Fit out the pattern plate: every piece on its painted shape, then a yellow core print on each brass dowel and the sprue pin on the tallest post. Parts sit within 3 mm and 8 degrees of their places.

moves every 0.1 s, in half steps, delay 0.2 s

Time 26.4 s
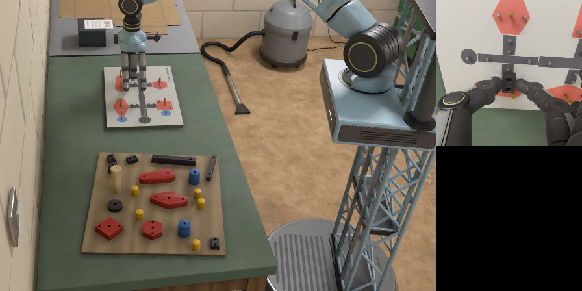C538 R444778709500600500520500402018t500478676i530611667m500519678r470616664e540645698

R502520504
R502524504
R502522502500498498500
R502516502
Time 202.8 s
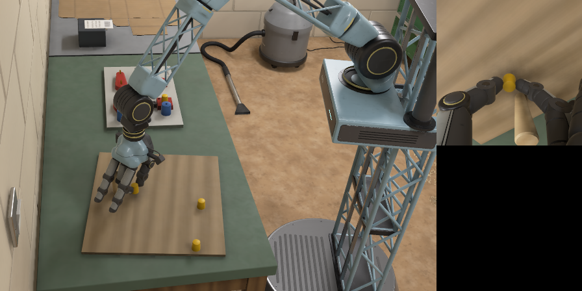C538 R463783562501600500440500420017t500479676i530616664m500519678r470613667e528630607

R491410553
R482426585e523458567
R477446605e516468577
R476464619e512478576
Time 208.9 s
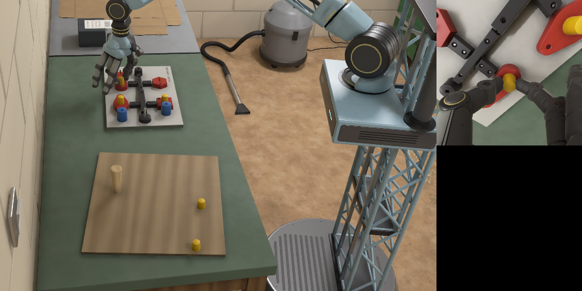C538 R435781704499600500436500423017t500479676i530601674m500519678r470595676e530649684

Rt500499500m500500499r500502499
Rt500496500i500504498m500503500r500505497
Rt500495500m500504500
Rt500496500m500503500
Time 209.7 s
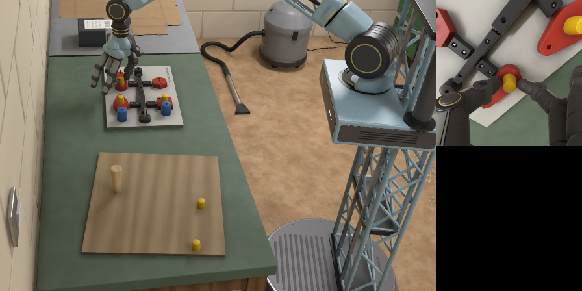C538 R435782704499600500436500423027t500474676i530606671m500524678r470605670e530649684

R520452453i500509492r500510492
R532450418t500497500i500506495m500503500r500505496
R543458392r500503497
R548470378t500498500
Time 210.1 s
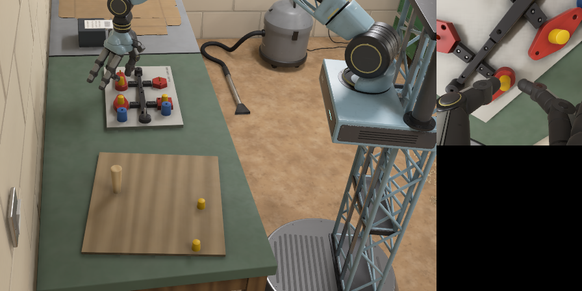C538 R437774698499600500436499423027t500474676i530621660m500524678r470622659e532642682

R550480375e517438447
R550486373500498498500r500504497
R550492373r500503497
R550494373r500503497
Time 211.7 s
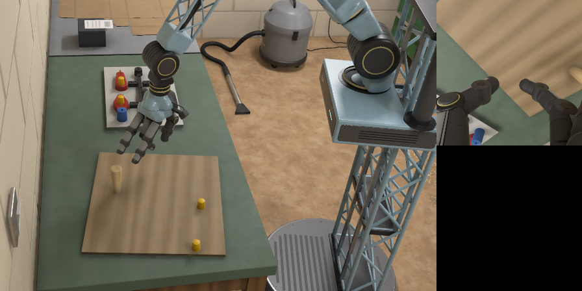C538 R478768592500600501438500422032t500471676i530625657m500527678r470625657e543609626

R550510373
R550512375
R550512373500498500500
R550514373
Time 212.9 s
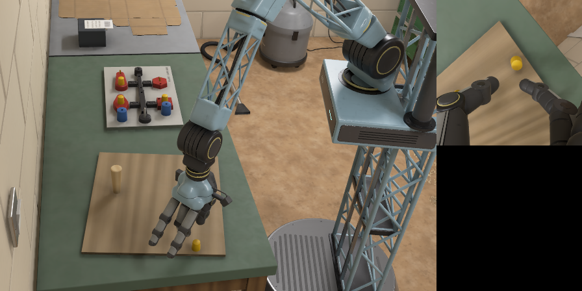C538 R508778517501600501439501420032t500471676i530625657m500527678r470625657e549618577

R504506494
hold
hold
hold
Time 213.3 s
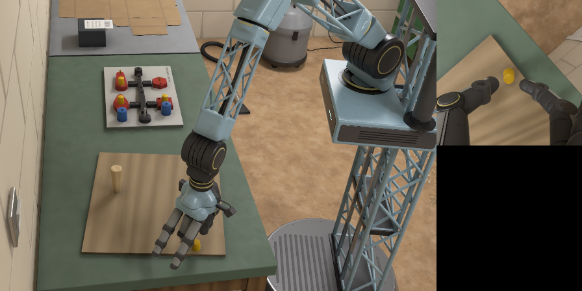C538 R509780512500600500439500420032t500471676i530625657m500527678r470625657e550621573

hold
hold
R498498502
hold
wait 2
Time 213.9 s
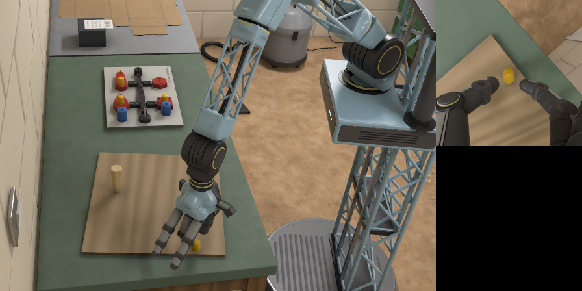C538 R509780512500600500440500420032t500471676i530625657m500527678r470625657e550621573

R502504500
R502510500
R502516500
R500520500
R500522502
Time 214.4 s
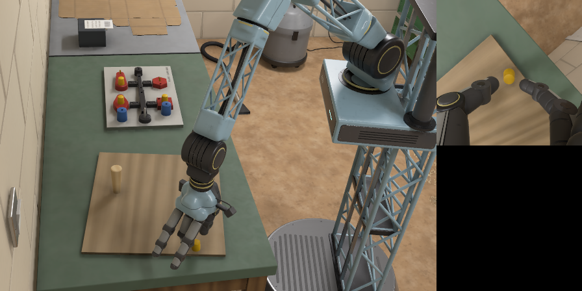C538 R510781512500600500440500420032t500471676i530625657m500527678r470625657e549621573

R500520502t500501500m500499500
R500516500t500501500
R500510500t500503499i500498502m500496499r500497503
R500504500t500501500i500500499m500499500r500501500
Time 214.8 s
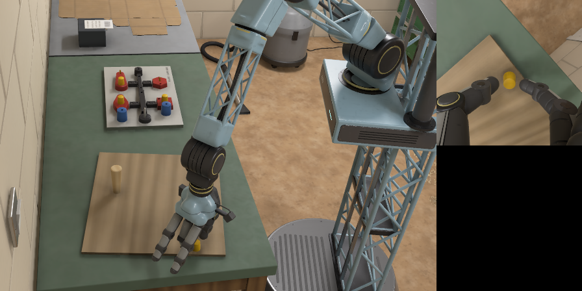C538 R509785513501600500439500420032t500471676i530625657m500527678r470625657e548624571

Ri500500499
Rt500502500i500499500m500497500r500499501
Rt500500501i500503497m500500501r500500499
Rt500504500m500497500
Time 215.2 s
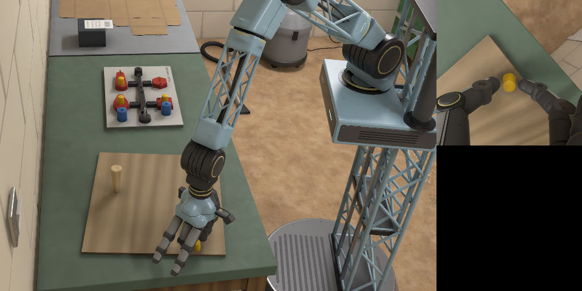C538 R509787513501600500440500420029t500473675i530621660m500525678r470625657e547625571

Rt500504500m500496500
Rt500505500m500495500
Rt500505500m500495500
Rt500505500m500495500
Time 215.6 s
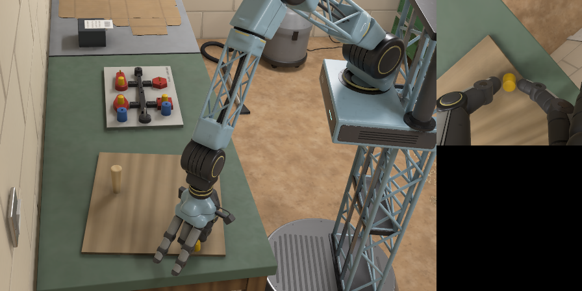C538 R509787513500600500440500420023t500476676i530620661m500522678r470620661e547625571

Rt500501499m500497499r500505496
Rt500502499i500502498m500495498r500502498
Rt500504499i500499500m500494498r500499500
Ri500499501r500498502
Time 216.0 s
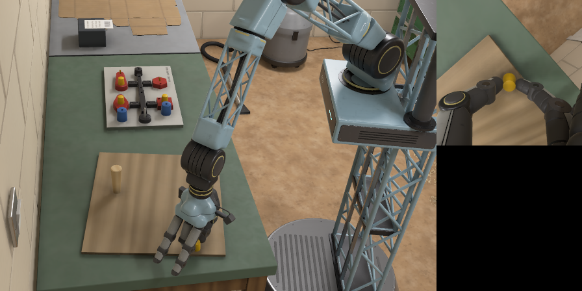C538 R509787513500600500440500420018t500478676i530620661m500519679r470620661e548625571

hold
Ri500501499r500501499
R500498502
R498490510
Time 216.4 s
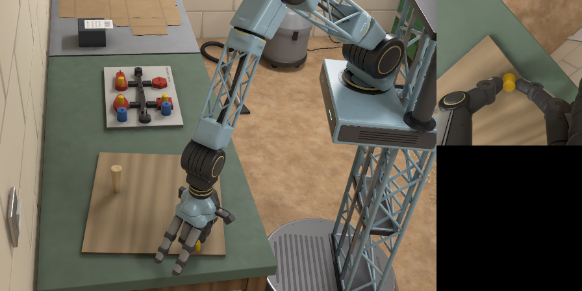C538 R509787513500600500440500420017t500479676i530617664m500519678r470616664e547625571

R495482524i500498501
R489474555i500497502
R482470587i500496503
R477470611i500496503
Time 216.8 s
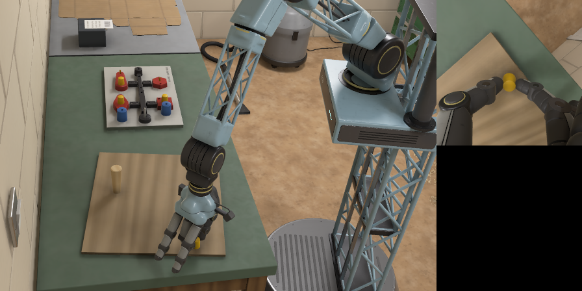C538 R509785515500600500440500420017t500479676i530616664m500519678r470613667e548623572

R476474623
R474478629
R472480630500502500500
R474484631
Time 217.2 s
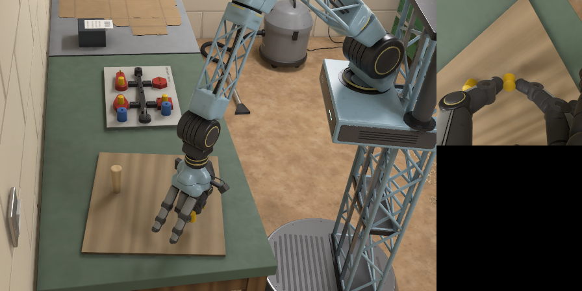C538 R505779536500600500440500420017t500479676i530611667m500519678r470613667e547615587

R474486629502502498500
R474486629
R474486629
R474486629500502500500
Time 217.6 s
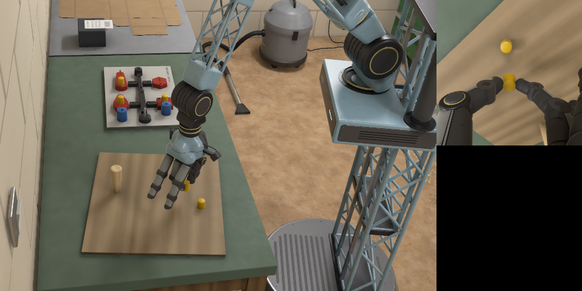C538 R499776563500600499439500421017t500479676i530611668m500519678r470613667e546609604

R472488630
R474490629
R474492631
R474490631502502500500
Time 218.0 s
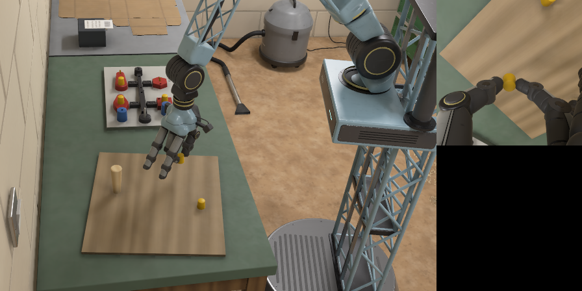C538 R494773590500600499438500421017t500479676i530611668m500519678r470613667e546606622

R474492631
R474492629
R474494629
R472494630
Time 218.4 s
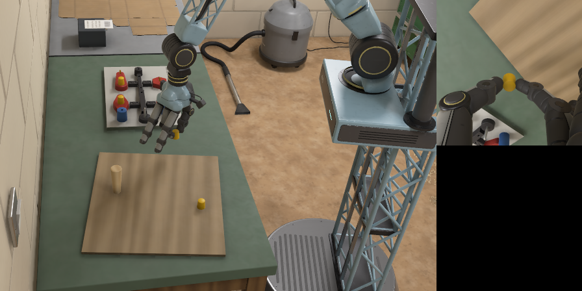C538 R489771617500600500438500422017t500479676i530611668m500519678r470613667e548605639

R472494630500502500500
R474496629
R474498631e510518578
R474498631502502502500e510520576
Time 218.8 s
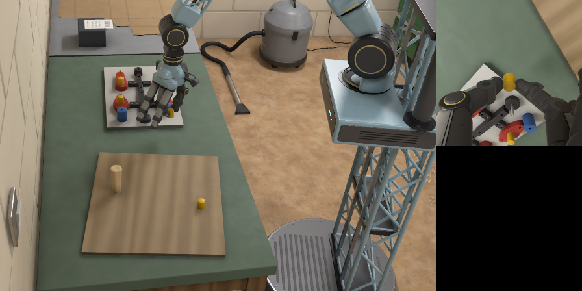C538 R483770645501600500437500422017t500479676i530611668m500519678r470613667e549607656

R474498629e507524572
R474500627e505528566
R472502630
R474506629
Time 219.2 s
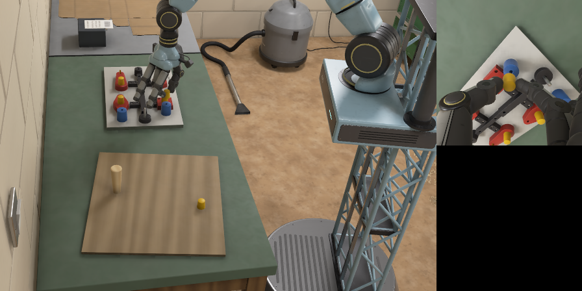C538 R478769672500600500436500423017t500479676i530611668m500519678r470613667e551611672

R476508627500502500500
R477514611
R481518593
R487520561
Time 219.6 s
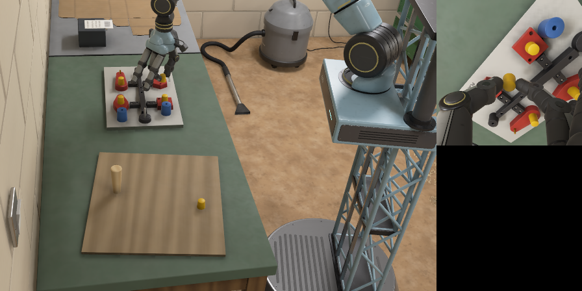C538 R472770699501600500436500423017t500479676i530611668m500519678r470613667e552619686

R494516532
R498510510
hold
R500500500502500502500
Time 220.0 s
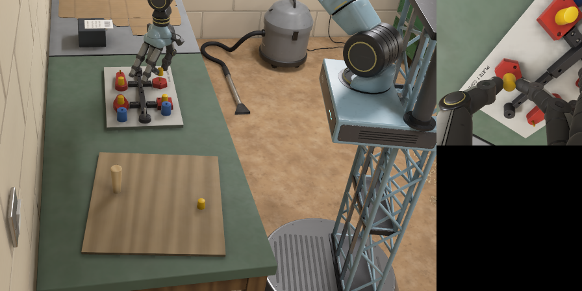C538 R470774713501600499436500423017t500479676i530611668m500519678r470613667e551626694

hold
hold
hold
hold
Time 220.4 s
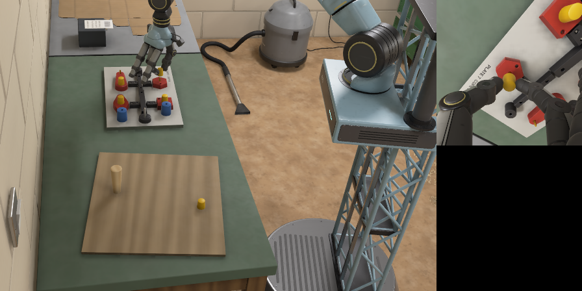C538 R469774714500600500436500423017t500479676i530611668m500519678r470613667e551626694

R500500498
hold
R500500498
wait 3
R502506500500500502500t500508497m500488495
R502512500502500504500t500514494i500499501m500478491r500503498
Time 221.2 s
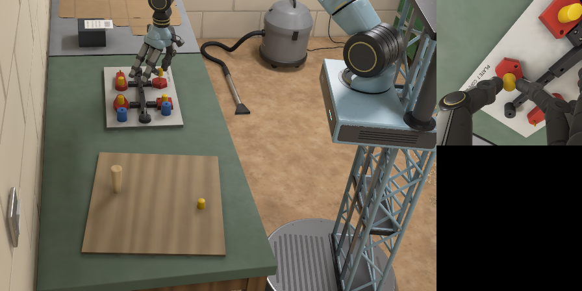C538 R469775714500600500436500423017t500479676i530611668m500519678r470613667e551626693

R502512500t500519491i500496502m500470486r500500499
R500510498t500519492i500495503r500498501
R500508500i500494503r500495503
R500510500i500493504r500492505
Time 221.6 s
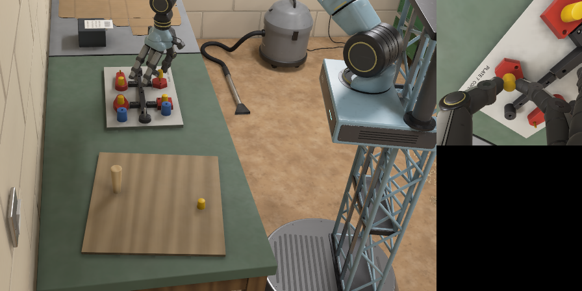C538 R470776714498600501436500423014t500480675i530608670m500518678r470613667e551626693

R500510500i500493504r500492505
R500512500i500493504r500492505
R500514500r500493504
R502518500
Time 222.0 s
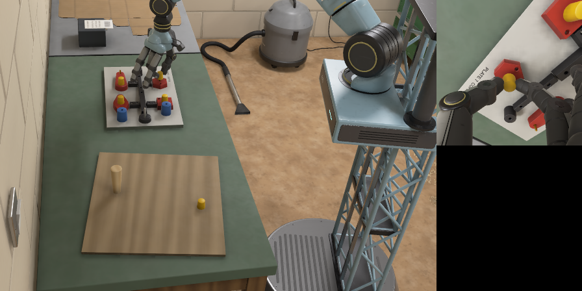C538 R469778714498600501436500423014t500481675i530601674m500518678r470605672e550627693

R502520500
R500520500
R500518500
R500516500
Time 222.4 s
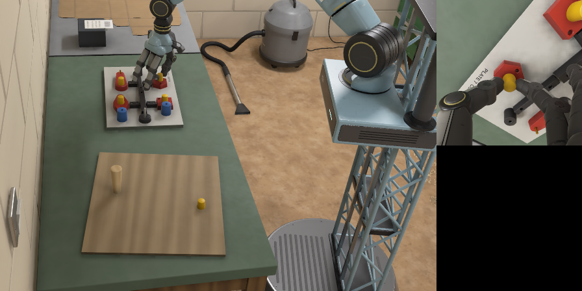C538 R470781714498600501436500423014t500481675i530597676m500518678r470599675e549628694

R502514500
hold
hold
R502506498
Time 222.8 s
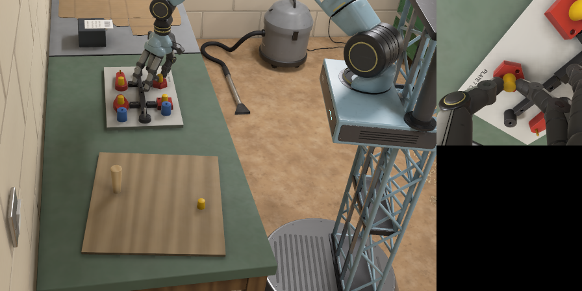C538 R469782714498600501436500423014t500481675i530597676m500518677r470599675e549629694

R502502498
R502500500
R502498500
hold
hold
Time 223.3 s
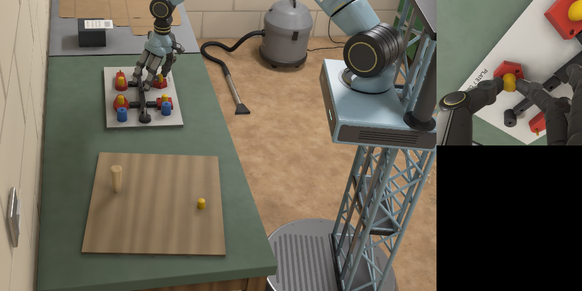C538 R469781714498600501436500423014t500480675i530597676m500518678r470599675e549629694

Rt500509497m500485495
Rt500500499m500499500
Rt500499500m500501500
hold
Rt500499500
Rm500500499
Rt500496500m500503500
Rm500503500
Rt500498500m500502500
Rt500499500i500513492r500512493
R500492498t500499500i500520488m500501500r500516490
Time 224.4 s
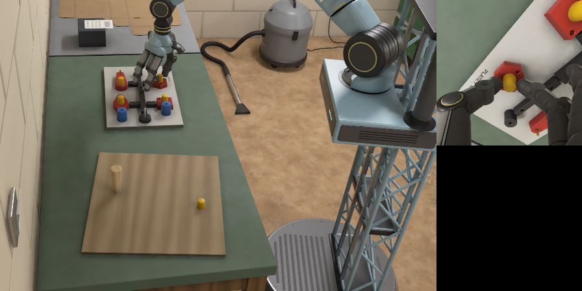C538 R470781714498600501436500423024t500475675i530597676m500523678r470599675e549629694

R500478494i500520487r500515490
R505460476t500499500i500514490r500513490
R513446447r500511491
R522446415t500497500i500505496m500503500
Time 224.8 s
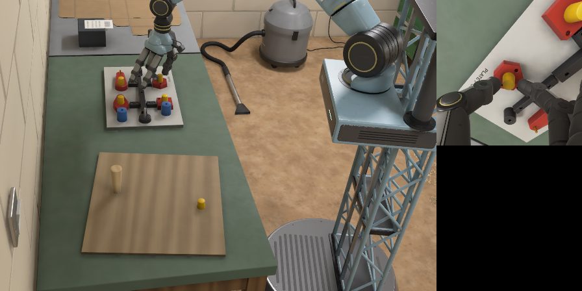C538 R470778713498600501436500423026t500475676i530618663m500524678r470615665e550627693

R531456386i500505496
R534470372498498498500r500502498
R536478366
R536486366i500502498
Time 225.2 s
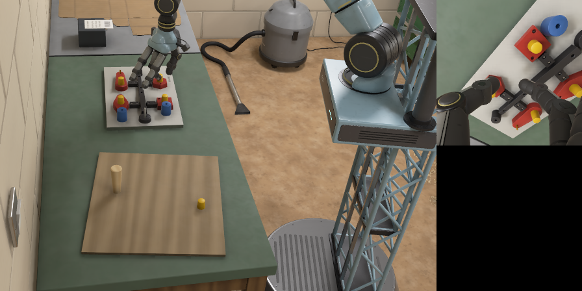C538 R475768694498600501436500423031t500472676i530623659m500526678r470623658e553615683

R535494364
R536498366500498498500i500503497
R536502366
R536504366
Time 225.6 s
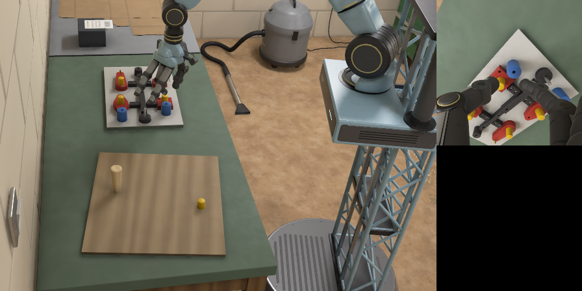C538 R482766665498600501436499423032t500472676i530622659m500527678r470624657e555606668

R536506366498498498500
R536508366
R536510366
R536512366500498498500e491498428
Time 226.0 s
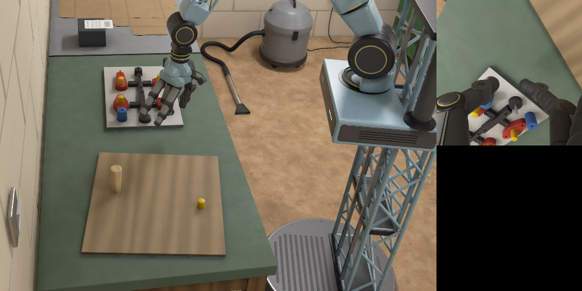C538 R490767638499600501437500422032t500472676i530622659m500527678r470624657e553602652

R536512366e491502428
R536514368498498498500e490504422
R536516366e492506416
R536518366e492510414
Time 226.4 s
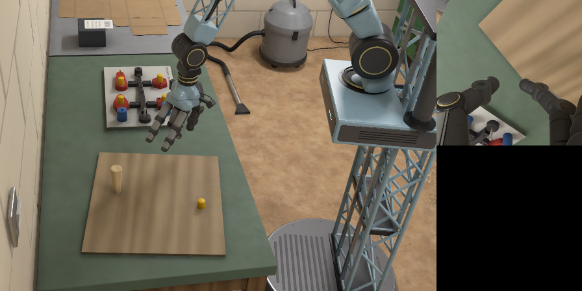C538 R497769609500600501438501421032t500472676i530622659m500527678r470624657e552601635

R536520368
R534520368498498500500
R534522368
R532524378500498500500
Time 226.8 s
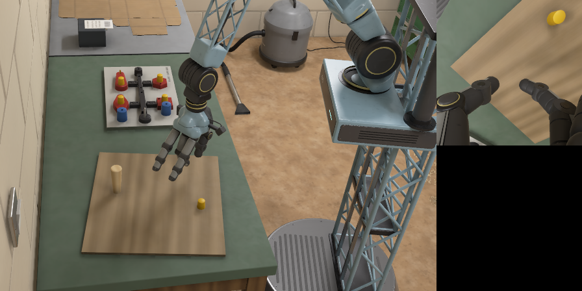C538 R504773582500600501438500421032t500472676i530622659m500527678r470624657e550603617

R529522396500498500500
R522520423
R514516451
R505512476
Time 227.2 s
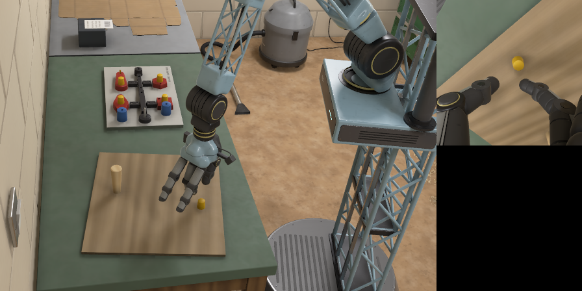C538 R511778557500600501439501420032t500472676i530622659m500527678r470624657e550607598

R502506492
hold
hold
hold
